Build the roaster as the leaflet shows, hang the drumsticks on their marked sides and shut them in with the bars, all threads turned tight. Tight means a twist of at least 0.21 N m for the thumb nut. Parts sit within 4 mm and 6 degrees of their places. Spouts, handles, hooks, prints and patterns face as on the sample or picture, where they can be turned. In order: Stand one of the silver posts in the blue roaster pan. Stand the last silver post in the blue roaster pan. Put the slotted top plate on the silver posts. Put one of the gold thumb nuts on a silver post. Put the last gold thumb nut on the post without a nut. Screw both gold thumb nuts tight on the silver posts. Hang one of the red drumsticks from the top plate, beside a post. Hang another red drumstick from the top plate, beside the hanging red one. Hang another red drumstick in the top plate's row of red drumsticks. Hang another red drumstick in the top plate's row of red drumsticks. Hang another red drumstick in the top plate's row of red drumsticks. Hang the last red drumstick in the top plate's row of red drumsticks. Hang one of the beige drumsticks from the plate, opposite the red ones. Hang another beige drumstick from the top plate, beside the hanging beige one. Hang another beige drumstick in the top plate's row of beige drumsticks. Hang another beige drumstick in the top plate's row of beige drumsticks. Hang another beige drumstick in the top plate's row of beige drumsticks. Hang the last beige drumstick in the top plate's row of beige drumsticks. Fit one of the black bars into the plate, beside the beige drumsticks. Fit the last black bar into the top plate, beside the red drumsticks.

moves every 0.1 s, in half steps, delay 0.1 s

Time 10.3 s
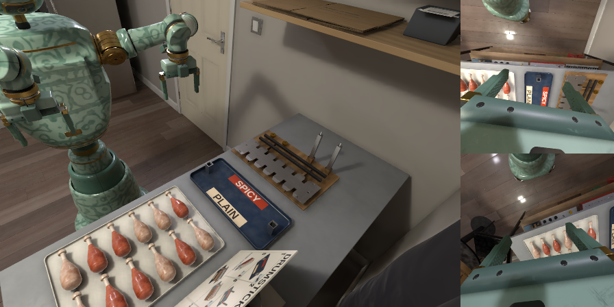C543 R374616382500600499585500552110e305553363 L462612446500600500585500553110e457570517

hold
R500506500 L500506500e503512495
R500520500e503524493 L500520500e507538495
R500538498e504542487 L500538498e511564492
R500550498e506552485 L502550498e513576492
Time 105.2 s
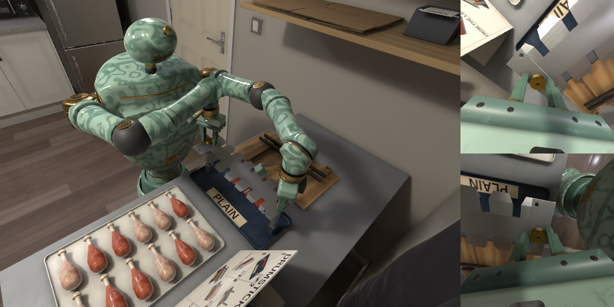C543 R488647420501600499410501544036e442598366 L548647353501600501528499596036e532595423

R487464492500496500500 L498464510500486502500
R472458478500490500500 L497460519501468504500
R451466459500484500500 L495472531501442506500
R432480439500478500500 L494490541499418508500
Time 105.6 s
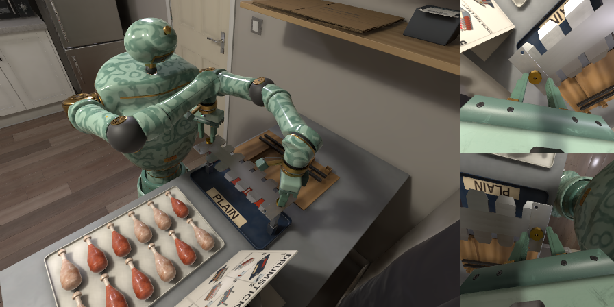C543 R483639416501600499408501538036e436593361 L547639357499600501504499600036e534590427

R419492429500472500500 L495502547498406510500e565504567
R414496426500470500500 L495504549496402511500
R414496424498470502500 L493506550496402511500
R414496424498472502500 L493506550493402509500
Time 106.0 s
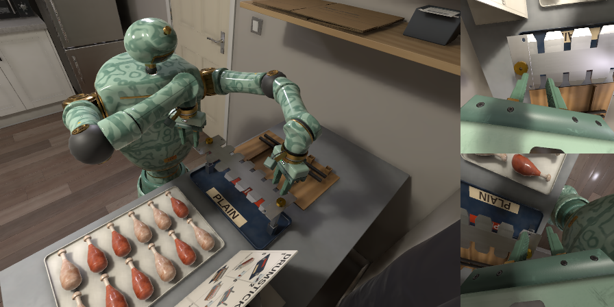C543 R468638402502600500402502521036e416593348 L547641366494600495446501584036e548592442

R412496424498472502500 L497506547493400507500
R412496424500470502500 L499506547491400507500
R414496424500470502500 L497504547491402505500
R414496424498470502500 L499504549490402503500
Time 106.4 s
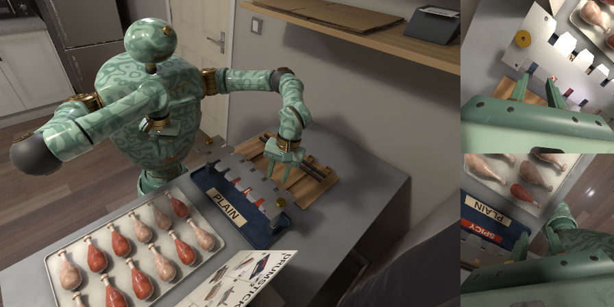C543 R449637386501600500400501500036e390593341 L546642375497599484404501528036e556596457

R412496424498470502500 L501506548490402501500
R412496424498472502500 L501506546492406499500
R413496422498472502500 L500504538494426499500
R414496424498470502500 L500502526496450499500
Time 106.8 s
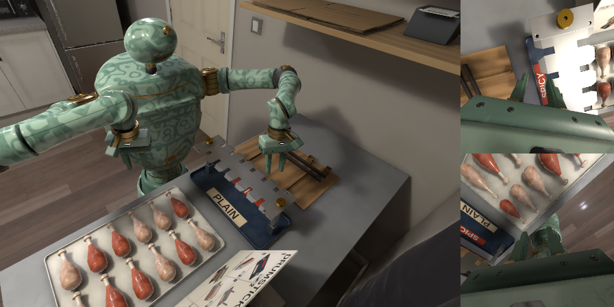C543 R431636370501600500402501479036e362595343 L546643385510597478408501461036e560598467

R414496424500470502500 L502502514498472498500
R414496424498472500500
R416496424498472500500
R421496429498472502500 L498498502
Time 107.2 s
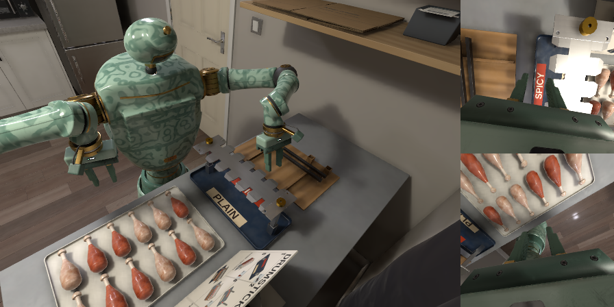C543 R410635353501600500410501457036e340600353 L547644388515597479416501445036e560598468

R437498445498478502500
R458498462498486502500
R477498479
R491500493500498502500
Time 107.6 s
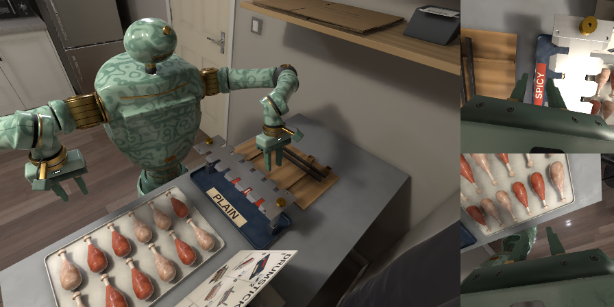C543 R401635344500600500415500447036e333603358 L547644388515597479416501445036e560598468

hold
R500500500
hold
B500505502
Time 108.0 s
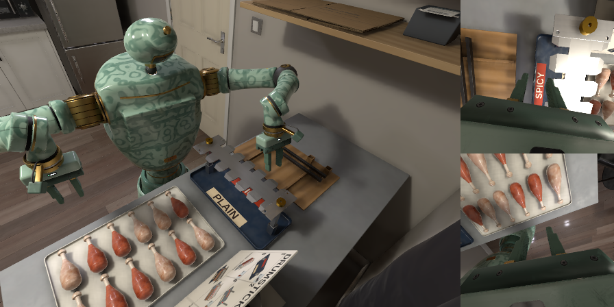C543 R400635344500600500416500446036e333603357 L547644388515597479416501445036e560598468

B499515506
B497527511
B496538515
B495546518
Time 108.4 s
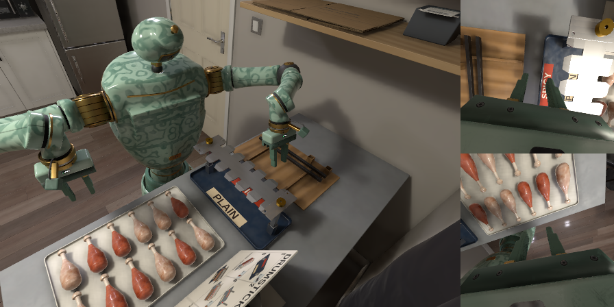C543 R412635350500600500417500444036e344603362 L557644398516597479418501443036e568598478

B494552520
B494555522
B494555522
B495550520
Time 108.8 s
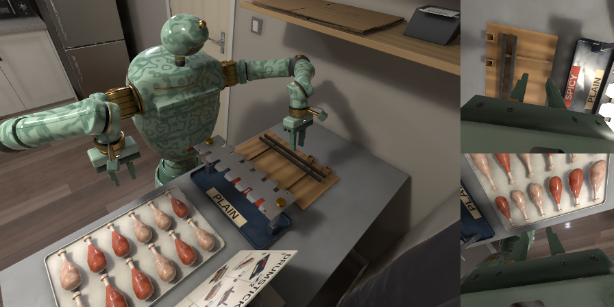C543 R437635364500600500421500439036e369603372 L579644422517597480422501438036e584598503

B496545518
B497536514
B497525510
B498512505
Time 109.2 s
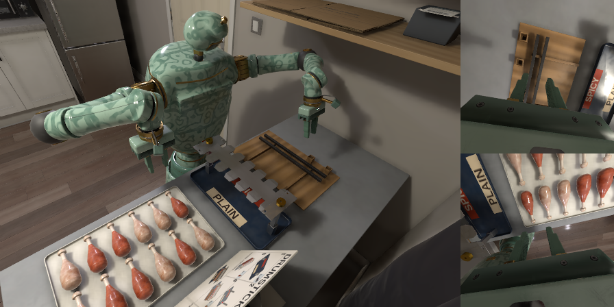C543 R454635376499600500424499436036e385603380 L593644439517597481424501435036e595598520

hold
hold
hold
hold
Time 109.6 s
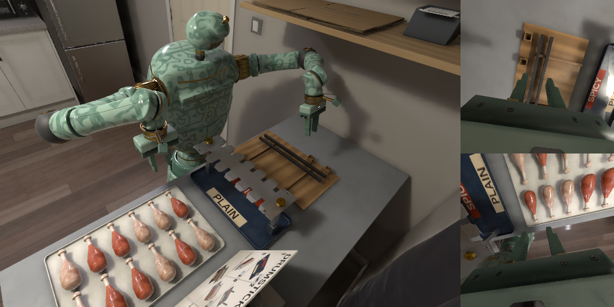C543 R454635375500600500424500435036e386603380 L593644439518597481424501435036e595598520

hold
hold
R496514503502500502500
R497530509505500503500
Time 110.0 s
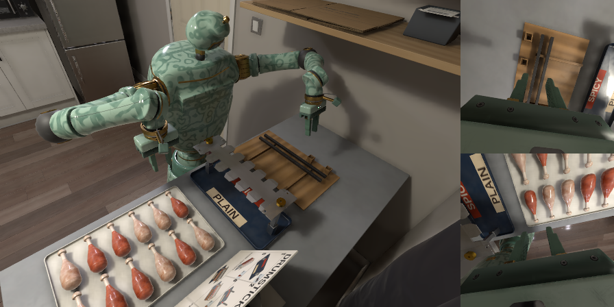C543 R454636376499600501424500435036e386603380 L593644439518597481424501435036e595598521

R494558517507500507500
R491584522512500510500
R489600524514500512500
R492602526516500512500
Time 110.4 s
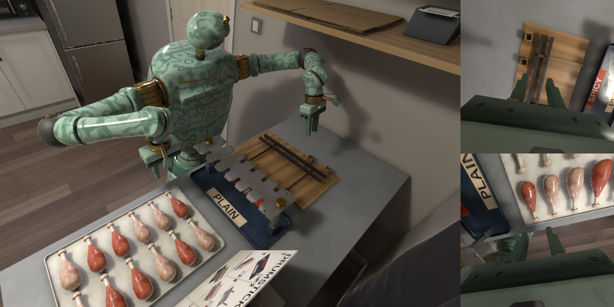C543 R452653380492599508424499435036e385608380 L593644439518597481424501435036e595598521

R491600522514500512500
R492592515514500512500
R495568509509500509500
R499542504507500505500
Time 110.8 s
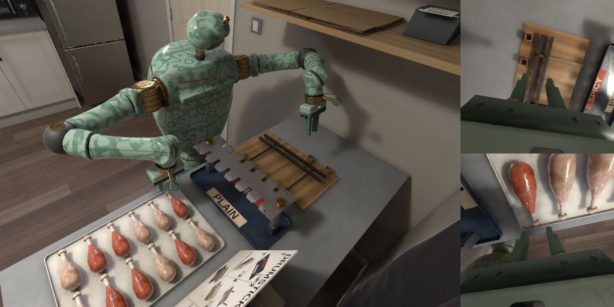C543 R451672383484597518424499435036e388612378 L593644439518597481424501435036e595598521

R500518502
hold
hold
R499508504
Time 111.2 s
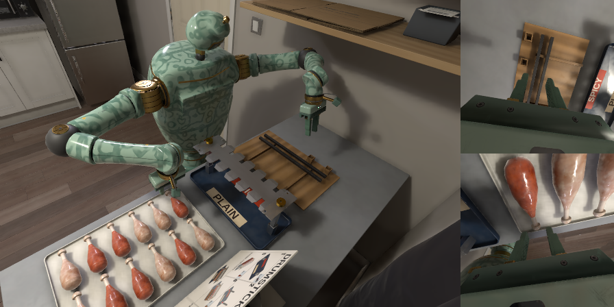C543 R451674383483597520424500435036e389613377 L593644439518597481424501435036e595598521

R497522507
R494540511
R492548513
R494540511
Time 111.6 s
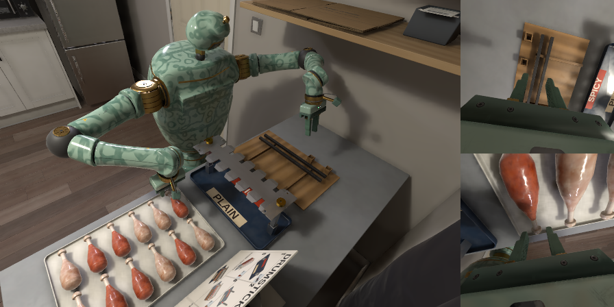C543 R450682386483597520424500435036e389615377 L593644439518597481424501435036e595598521

R497526507e500502500
R499512504e500498500
Re500498500
R498500500
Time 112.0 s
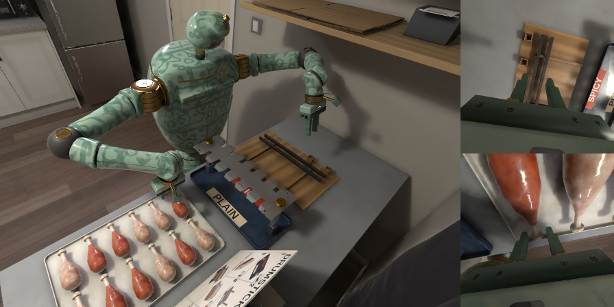C543 R450686387483597520424500435036e389616377 L593644439518597481424501435036e595598521

hold
R500500500500498500464
hold
hold
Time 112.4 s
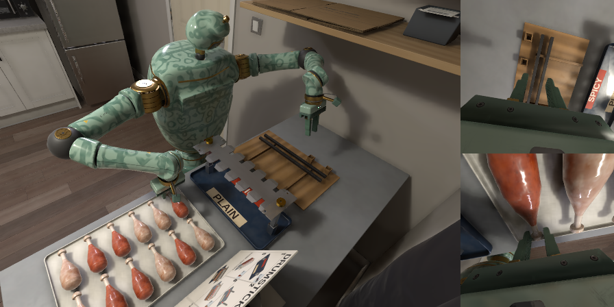C543 R450686386483597519424500434020e389616377 L593644439518597481424501435036e595598521

hold
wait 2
R503486495497500496507
R508468489493500495500
R517440479488500490500
